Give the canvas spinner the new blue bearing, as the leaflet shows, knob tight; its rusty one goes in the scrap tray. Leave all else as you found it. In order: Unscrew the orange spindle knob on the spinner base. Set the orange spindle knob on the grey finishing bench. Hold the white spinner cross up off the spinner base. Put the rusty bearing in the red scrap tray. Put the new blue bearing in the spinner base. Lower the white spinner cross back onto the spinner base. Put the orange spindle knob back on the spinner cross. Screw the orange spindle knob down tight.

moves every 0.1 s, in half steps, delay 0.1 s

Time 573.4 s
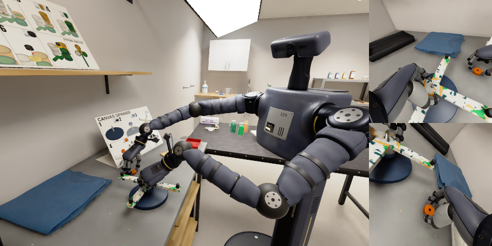C517 R432624444500600500438500422023t515528624i524566625m505568625r490540560l479540554e512553499 L460611401479588542588498548034t515487624i515421625m506456565r490459558l478459553e558587349

Rt502519494i499490497m500491497r500501497l500501498 Li500499500m500500506r500501504l501501505
Rt502518494i499491497l500501498 Lt500499500m500500505r500500503l501501504
Rt501517495i499492498m500492497 Lt500499500m500499504r500500502l501501504
Rr499501499l500501499 Lr500500502l500500502
Rt502518495i499491498m500491497 Lr500500502l500500502
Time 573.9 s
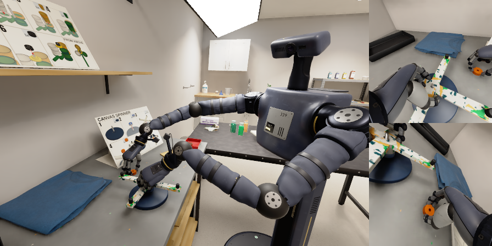C517 R432624444500600500438500422024t515528624i524566625m506568625r490542557l478541551e512553499 L460611401479588542588498548034t515487624i515420625m506456574r490460564l478461559e558587349

Rt502519494r500501499 Lr500500502
Rt502520494i498490497m500490497r500501499 Lr500500502
Ri498490497
hold
hold
hold
L498500500
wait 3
R500498502 L500496500
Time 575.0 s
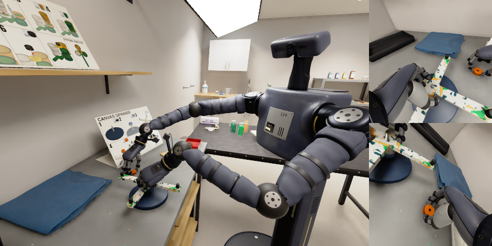C517 R432624444500600500438500422024t515528624i523566625m506568625r490542556l478542551e512553499 L460611401479588542588498548034t515487624i515420625m506456574r490460566l478461560e558587349

R500494502 L500492500
R500486500 L500478500
R500476498 L500466500
R502468498500498500500 L500458500
R504462496500494500500 L502456498
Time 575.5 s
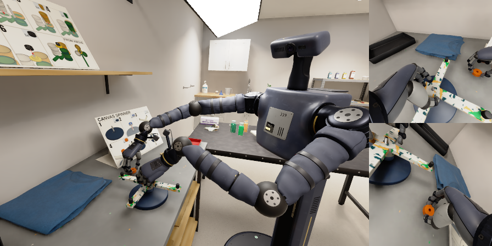C517 R432619444500600500439500421024t515528624i523566625m506568625r490542556l478542551e512551501 L460603401479588542588498548034t515487624i515420625m506456574r490460566l478461560e556585349

R509454487500486500500 L505460494e491484487
R514446479500476500500 L511466483t500504500i500496500
R518440472500470500500 L529472461500498502500t500512500i500487500
R523440466500466500500e493474489 L545476440500494502500t500514500i500486500
R527442460500464500500 L556482425500494502500t500510500
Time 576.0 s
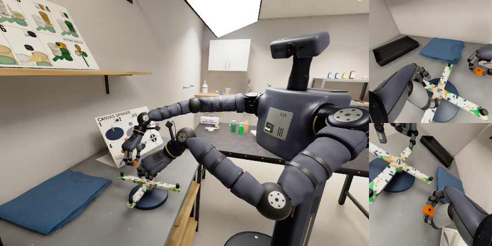C517 R436606439500600500457500410024t515528624i523566625m506568625r490542556l478542551e511545501 L466595394478588542587499550049t515496625i515409626m506456574r490460566l478461560e559584341

R528446455500464500500 L561484418502494502500
R530456455500466500500 L565488416502494500500e556510429
R532462453500466500500 L565490416502494500500e560506429
R536468449500466498500 L563490416500494500500e564504432
R537474445500464498500 L563492416500494500500e567504436
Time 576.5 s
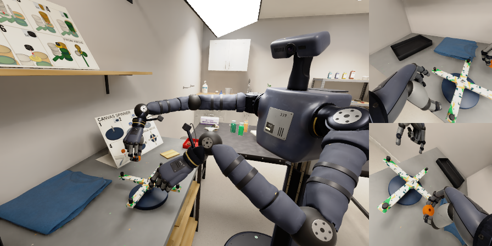C517 R444594426500600500489500401024t515528624i523566625m506568625r490542556l478542551e509541494 L483592372474587541584500555055t515501625i515406625m506456574r490460566l478461560e574587323

R539484440500464500500 L559492421502494502500e569500440
R541494440500464500500 L554496427502494502500
R539506442500464500500 L540496446500496500500
R537518445500466500500 L525498468500498500500
R534528449500466498500 L511498485500498500500
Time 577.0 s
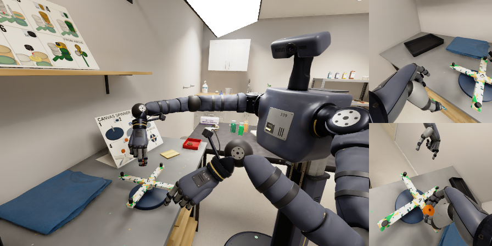C517 R456594409499600500525500403024t515528624i523566625m506568625r490542556l478542551e508543482 L495590355470587540581500559055t515501625i515406625m506456574r490460566l478461560e589587311

R530532455500468498500 L504500496
R521528466500476500500
R514520481500486500500
R507508491500494500500
R502502498
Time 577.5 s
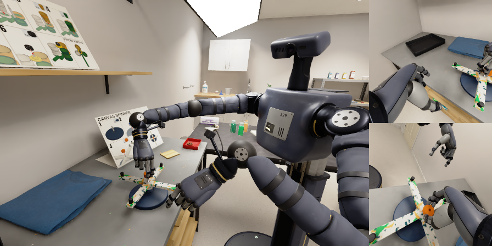C517 R460600402500600500540500409024t515528624i523566625m506568625r490542556l478542551e508546472 L495590354470587540581500559055t515501625i515406625m506456574r490460566l478461560e590587310

hold
hold
R500500500
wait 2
R500504500
R502508500
R502512500500498500500
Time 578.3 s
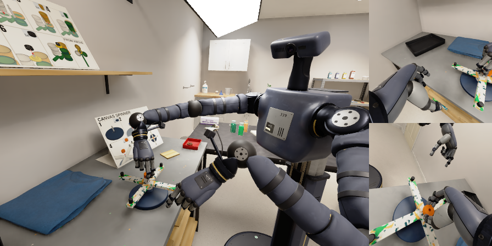C517 R460601402500600500540500408024t515528624i523566625m506568625r490542556l478542551e508547471 L495590355471587540581500559055t515501625i515406625m506456574r490460566l478461560e590587310

R500514502
R500516500
R500514500
R500510500e502498500
R500506500
